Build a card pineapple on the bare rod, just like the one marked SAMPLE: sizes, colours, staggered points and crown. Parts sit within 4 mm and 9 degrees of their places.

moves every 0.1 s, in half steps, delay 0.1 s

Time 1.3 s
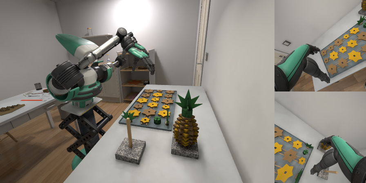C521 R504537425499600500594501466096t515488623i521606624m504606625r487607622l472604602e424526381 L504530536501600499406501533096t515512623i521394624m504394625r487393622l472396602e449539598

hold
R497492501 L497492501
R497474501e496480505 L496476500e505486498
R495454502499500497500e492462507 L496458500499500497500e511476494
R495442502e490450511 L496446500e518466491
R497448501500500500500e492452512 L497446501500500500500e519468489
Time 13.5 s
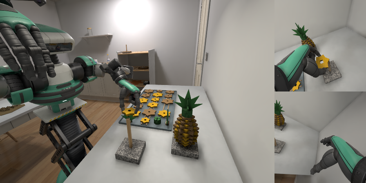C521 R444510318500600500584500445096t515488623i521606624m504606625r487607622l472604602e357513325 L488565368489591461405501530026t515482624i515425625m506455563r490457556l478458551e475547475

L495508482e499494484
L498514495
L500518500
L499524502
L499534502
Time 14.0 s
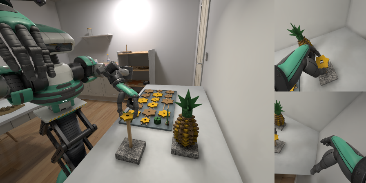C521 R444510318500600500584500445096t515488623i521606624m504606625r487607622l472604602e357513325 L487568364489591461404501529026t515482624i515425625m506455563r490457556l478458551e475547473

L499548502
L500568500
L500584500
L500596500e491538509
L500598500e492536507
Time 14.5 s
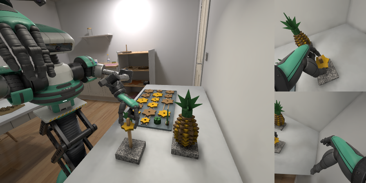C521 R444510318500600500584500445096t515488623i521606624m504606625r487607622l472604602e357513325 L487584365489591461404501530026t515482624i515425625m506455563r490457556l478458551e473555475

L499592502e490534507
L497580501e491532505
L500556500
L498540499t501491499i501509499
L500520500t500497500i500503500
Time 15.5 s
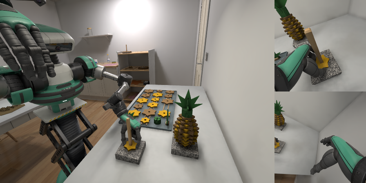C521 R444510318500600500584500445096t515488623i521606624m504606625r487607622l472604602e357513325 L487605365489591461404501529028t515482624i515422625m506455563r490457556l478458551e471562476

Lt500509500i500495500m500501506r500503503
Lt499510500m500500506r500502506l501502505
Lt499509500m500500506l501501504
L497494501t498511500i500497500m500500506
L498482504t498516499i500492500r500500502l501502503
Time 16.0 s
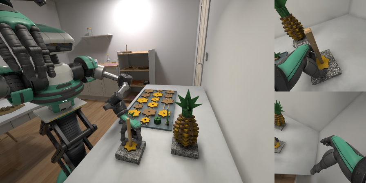C521 R444510318500600500584500445096t515488623i521606624m504606625r487607622l472604602e357513325 L487605364489591461404501529038t516489624i515417625m506456570r490460562l479460555e471562476

L504476515500498500500t499513499i500491500r500500502
L511482534500494500500t500503500r500500502l500501503
L520492560500490500500t501497501r500500502
L532496583500488500500r500500502e505490573
L543496597500486500500r500500502l500499501e503484588
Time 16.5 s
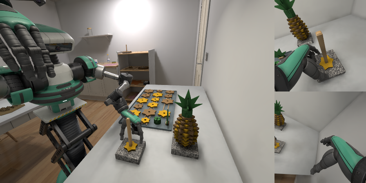C521 R444510318500600500584500445096t515488623i521606624m504606625r487607622l472604602e357513325 L489602373491591460403502525053t515500624i515408625m506456574r490460565l479462558e472561486

L547496602500486500500t500499500e498482590
L549496603502486501500e492482589
L549494603502484501500e488480587
L552492602502484501500e483478583
L552494602500484500500e479476583
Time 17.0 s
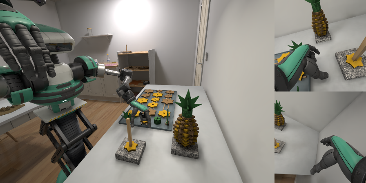C521 R444510318500600500584500445096t515488623i521606624m504606625r487607622l472604602e357513325 L501601398497592460401502512052t515499625i515408625m506456574r490460566l478461559e470556508

L554492602500486500500e474472578
L552496602499486502500e471468577
L553492600499484502500
L552494602500484500500
L552494602502484501500
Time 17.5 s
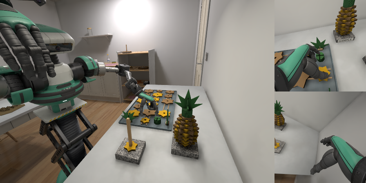C521 R444510318500600500584500445096t515488623i521606624m504606625r487607622l472604602e357513325 L515599424502591459400501499052t515499625i515408625m506456574r490460566l478461559e463549526

L554494602502484501500
L552494602500484500500
L552494602500486500500
L552494602500486500500
L554492601500484500500
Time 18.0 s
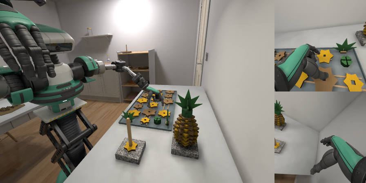C521 R444510318500600500584500445096t515488623i521606624m504606625r487607622l472604602e357513325 L528598450507591460401501486052t515499625i515408625m506456574r490460566l478461559e454542538

L554492602500484500500
L552494602500484500500
L552494602500484500500
L552494602501484498500
L552492602501484498500
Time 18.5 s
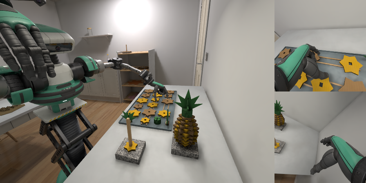C521 R444510318500600500584500445096t515488623i521606624m504606625r487607622l472604602e357513325 L541596475512591461404501473052t515499625i515408625m506456574r490460566l478461559e448537544

L552494602500484500500
L553494600500484500500
L554496601500484500500
L550506596503484499500
L542528584501484498500
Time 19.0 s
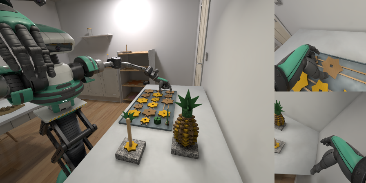C521 R444510318500600500584500445096t515488623i521606624m504606625r487607622l472604602e357513325 L554595501517591463408501460052t515499625i515408625m506456574r490460566l478461559e447536544

L530544563500486500500
L520546538500490500500
L509532518
L502518505503496499500
hold
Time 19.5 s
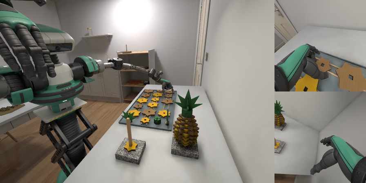C521 R444510318500600500584500445096t515488623i521606624m504606625r487607622l472604602e357513325 L560603513520591465412501453052t515499625i515408625m506456574r490460566l478461559e450539542

hold
L500498500
L500500500
L500512500498500499500
L497524501
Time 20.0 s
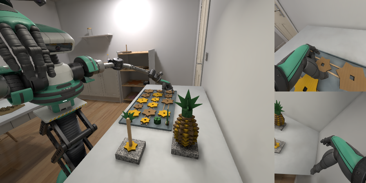C521 R444510318500600500584500445096t515488623i521606624m504606625r487607622l472604602e357513325 L560604512521592466412502452052t515499625i515408625m506456574r490460566l478461559e450539542

L497530501
L499526502t500498500i500502500
L500518500t500496500i500505500
L500510500t500496500
Lt500496500i500505500
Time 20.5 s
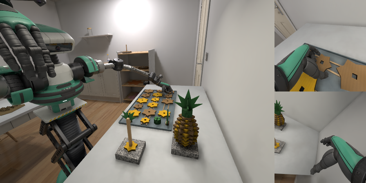C521 R444510318500600500584500445096t515488623i521606624m504606625r487607622l472604602e357513325 L560610513521591465412502452047t515496625i515412625m506456574r490460566l478461559e450541541

Lt500496500i500505500
Lt500496500i500505500
Lt500496500i500505500
Lt500496500i500505500
Li500505500
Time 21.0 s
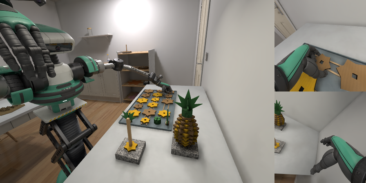C521 R444510318500600500584500445096t515488623i521606624m504606625r487607622l472604602e357513325 L560610513521591465412502452038t515491625i515418625m506456574r490460566l478461559e451541541

L498498499t500496500i500505500
L498494499t500501500i500505500
L498482495t500497500i500503500
L495468487500504500500t501492499i501507499m500500498r500500498l500500498
L482462463500512500500t501487499i501510499m500500497r500500497l501500497
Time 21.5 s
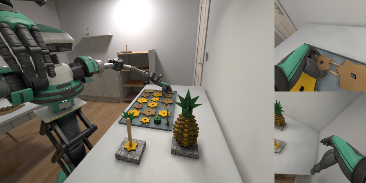C521 R444510318500600500584500445096t515488623i521606624m504606625r487607622l472604602e357513325 L559607511521591465412502453036t515490624i515421626m506456573r490460566l478461559e450540542

L470466437500518500500m500500497
L459470412500524500500t501487499i501512499m500500497r500500497l501499497
L456470400499528502500m500500497r500500497
L454468396499532502500i501513498m500500497l500500498
L454468396499532502500t500488499m500500497r500500497l500500498
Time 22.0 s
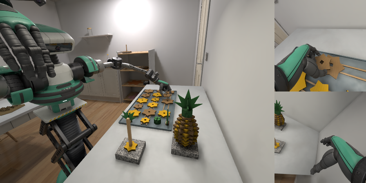C521 R444510318500600500584500445096t515488623i521606624m504606625r487607622l472604602e357513325 L550599491513592462404502472034t515488624i515421626m506456568r490460561l479460555e448537544

L454466395498530499500
L454466395498530499500m500500497r500499497l500499498
L454468395500530500500
L454468396499532502500i501512499m500500497r500499498l500499498
L453468394499532502500
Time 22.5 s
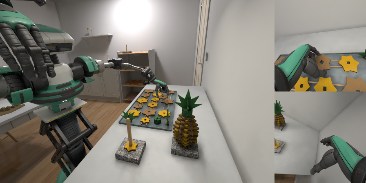C521 R444510318500600500584500445096t515488623i521606624m504606625r487607622l472604602e357513325 L538591464503592460400502497034t515488624i515422625m506456564r490459558l478459552e451539541

L453466394498530499500e530510474
L454466395498530499500t501487499m500499499r499499499l500499499
L454466395500530500500
L452470396500530500500
L454468395500530500500
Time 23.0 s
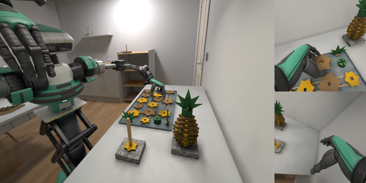C521 R444510318500600500584500445096t515488623i521606624m504606625r487607622l472604602e357513325 L526583438492591460403502523035t515488624i515421626m506455563r490458556l478458551e458542533

L454468396500530500500
L454468395500530500500
L453468394500530500500e540508435
L454468395498530499500
L454466395498530499500
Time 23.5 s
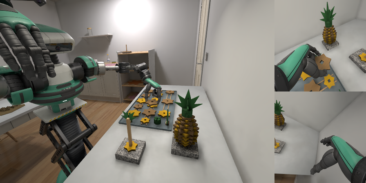C521 R444510318500600500584500445096t515488623i521606624m504606625r487607622l472604602e357513325 L515576411482591464412502547035t515488624i515421626m506455563r490458556l478458551e468546518

L454468396500530500500
L454466395500530500500
L454468395500530500500
L455468397498530499500e519492407
L456470404498526499500e513484416
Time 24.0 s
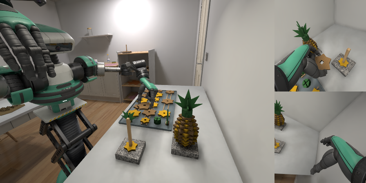C521 R444510318500600500584500445096t515488623i521606624m504606625r487607622l472604602e357513325 L503568385473591470428501569035t515488624i515421626m506455563r490458556l478458551e475546495

L466476427498520499500e507490428
L475484449500514500500e502494448
L488492474
L495496491498502499500
hold
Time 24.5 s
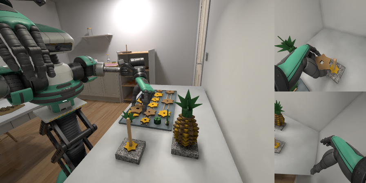C521 R444510318500600500584500445096t515488623i521606624m504606625r487607622l472604602e357513325 L498564373470591473436502576035t515488624i515421626m506455563r490458556l478458551e476544484

hold
hold
hold
L489500490500498500500t502488499i500512498r500499499
L474500479500496500500
L458502467500496500500
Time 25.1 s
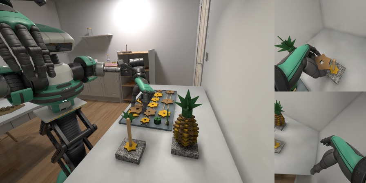C521 R444510318500600500584500445096t515488623i521606624m504606625r487607622l472604602e357513325 L496564371470591472435502576035t516488624i515422625m506455563r490457556l478458551e476545483

L453502463501494498500
L456502466500494500500
L470502475
L484508488500498500500
L495514497
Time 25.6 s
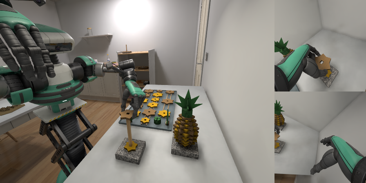C521 R444510318500600500584500445096t515488623i521606624m504606625r487607622l472604602e357513325 L487566364471591471432502573035t516488624i514422625m506455563r490457556l478458550e476545478

L499520502
L502524501t499488499i502512499
L500532500
L500544500
L500564500e498520508
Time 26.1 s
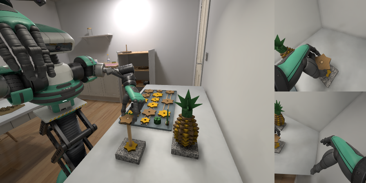C521 R444510318500600500584500445096t515488623i521606624m504606625r487607622l472604602e357513325 L487573364471591471432502573035t515488624i515421626m506455563r490457556l478458550e475548479

L500580500
L499592502
L499594502
L499586502
L500574500
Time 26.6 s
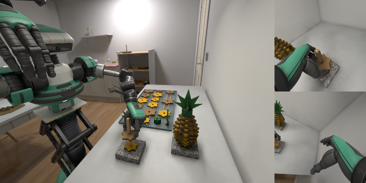C521 R444510318500600500584500445096t515488623i521606624m504606625r487607622l472604602e357513325 L487595364471591471432502573035t515488624i515421626m506455563r490457556l478458550e474556481

L500554500
L500536500t501491499i501509499
L500518500t500497500i500503500
L499508502t500501500i500499500
L499502502t500501500i500499500
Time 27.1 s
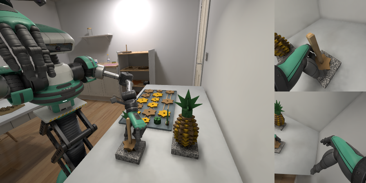C521 R444510318500600500584500445096t515488623i521606624m504606625r487607622l472604602e357513325 L487603364472591471432502573036t515489624i515420626m506455563r490457556l478458550e473560481

Lt500502500i500498500
L500500500t500502500i500498500
Lt500505500i500493500m500501502r500501501l500501501
Lt500509500i500489500m500501506r500501502l501503503
Lt500507500m500502507r500502506l500501504
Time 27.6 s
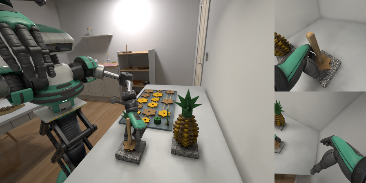C521 R444510318500600500584500445096t515488623i521606624m504606625r487607622l472604602e357513325 L487604364472591471432502573045t515494624i515413626m506456565r490458557l478459551e473560481

Lm500501507r500501504l501502506
Lm500500506
L500492500t500501500i500499500r500502503l500500503
L501478503r500502503l500500502e504484502
L512474512500498500500m500500501r500501503
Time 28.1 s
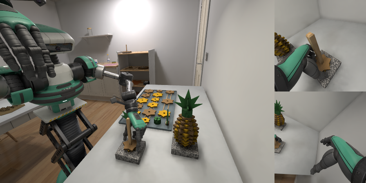C521 R444510318500600500584500445096t515488623i521606624m504606625r487607622l472604602e357513325 L487602364472591471432502573052t515499624i515407626m506457573r490461563l478461558e473559481

L528482531500494500500r500500502l501500502
L544496556499492502500
L553498580499488502500r500499501
L553498600500486500500r500499501
L542500613502486501500r500499501e492484598
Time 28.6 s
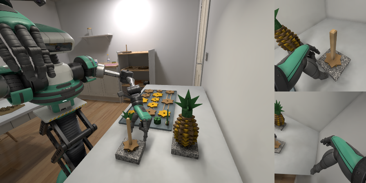C521 R444511318500600500584500445096t515488623i521606624m504606625r487607622l472604602e356513325 L498600379474591469426502567052t515499624i515407626m506457574r490460565l479461560e473557494

L533498617500486500500e485478603
L529500617500486500500
L529498617499486502500
L529500617501486503500
L531500618502486501500
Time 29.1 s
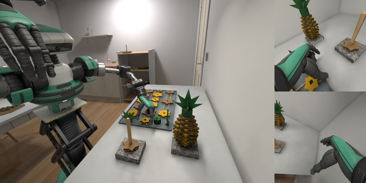C521 R444510318500600500584500445096t515488623i521606624m504606625r487607622l472604602e357513325 L506599409478591465418502557052t515499624i515407626m506457574r490460566l479461560e466552519

L529500617502486501500
L529500617501486503500
L530500616499486502500
L532500616500486500500
L531500618500486500500
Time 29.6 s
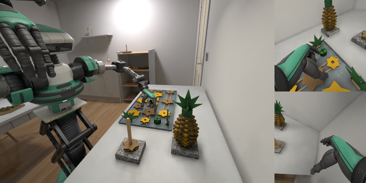C521 R444510318500600500584500445096t515488623i521606624m504606625r487607622l472604602e357513325 L513599438483591463412502547052t515499624i515407626m506457574r490460566l479461560e454543538

L531498618502486501500
L529500617502486501500
L529502613500486500500
L528506606499486502500
L522514585500488500500
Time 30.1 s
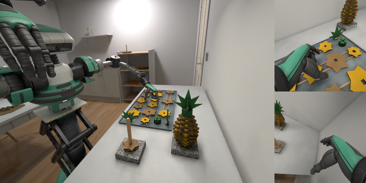C521 R444510318500600500584500445096t515488623i521606624m504606625r487607622l472604602e357513325 L520599467487591461407502536052t515499624i515407626m506457574r490460566l479461560e443533547

L514528555502490501500
L507528528
L504516511
L501504503
hold
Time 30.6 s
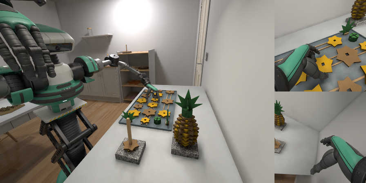C521 R444510318500600500584500445096t515488623i521606624m504606625r487607622l472604602e357513325 L522604475488592462405501532052t515499624i515407626m506457574r490460566l479461560e441532548

hold
L499512497498498499500
L499526497
L499532497
L498528499t500498500i500501500
L500518500t500495500i500503500
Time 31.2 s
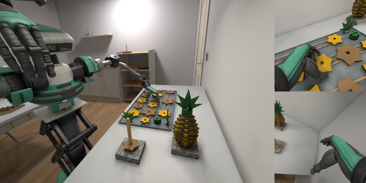C521 R444510318500600500584500445096t515488623i521606624m504606625r487607622l472604602e357513325 L522609474489591461405502531052t515499624i515407626m506457574r490460566l479461560e442533547

L500508500
L500502500t500495500i500503500
Lt500496500i500503500
Lt500496500i500503500
Lt500496500i500503500
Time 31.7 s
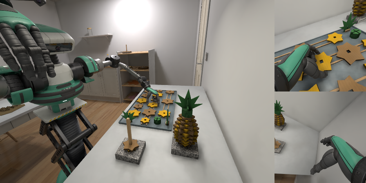C521 R444510318500600500584500445096t515488623i521606624m504606625r487607622l472604602e357513325 L522611474489591461405502531042t515492624i515412626m506457574r490460566l479461560e443534547

Lt500496500i500504500
Lt500497500i500503500
L500498500t501493500i500507500m500500498r500500498l500500498
L500494500t501489500i501511500m500500497r500500497
L498480495m500500497l501500497
L495464487t501488499i501512500m500500497r500500497
L487456463m500500497r500500497l501499498e496504505
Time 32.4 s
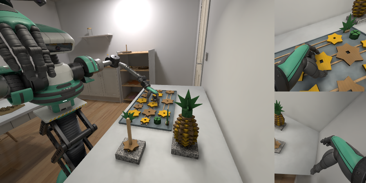C521 R444510318500600500584500445096t515488623i521606624m504606625r487607622l472604602e357513325 L522607473489591461405502531040t515490625i515413626m506457571r490460563l479460557e442533547

L479458437m500500497l500500498e504508497
L471458411m500500497r500500497l500500498
L466458402
L466454398m500500497r500499497l500499498
L466454398
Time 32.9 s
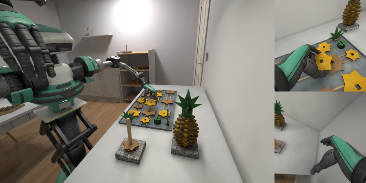C521 R444510318500600500584500445096t515488623i521606624m504606625r487607622l472604602e357513325 L515597452489591461405502531040t515490624i515413626m506457566r490460559l479460554e446536545

L466454398m500500497r500499498l500499498
L466452398
L466454398
L464454397m500499499r499499499l500499499
L464454397501502498500e555526429
